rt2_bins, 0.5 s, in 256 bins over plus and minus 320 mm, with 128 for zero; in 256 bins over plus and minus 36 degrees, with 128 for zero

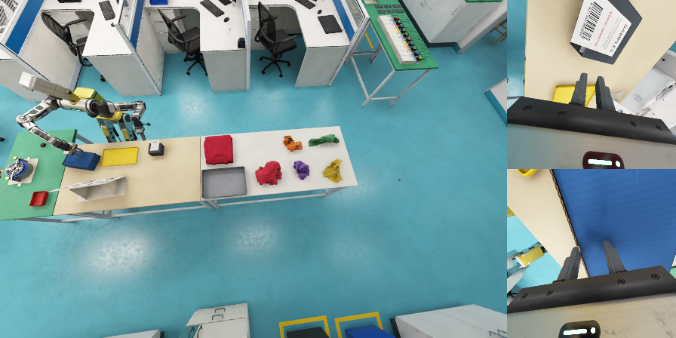R 444 2 89, -6 0 -100, 100 0 -6, 40. L 233 579 143, 53 10 -84, 76 38 53, 16. Base. Camera 942 1683 1682, -34 -1 -94, -13 99 4

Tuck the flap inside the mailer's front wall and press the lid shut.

0 128 129 144 129 129 128 162 112 153 128 155 129 94 218 128 128 128
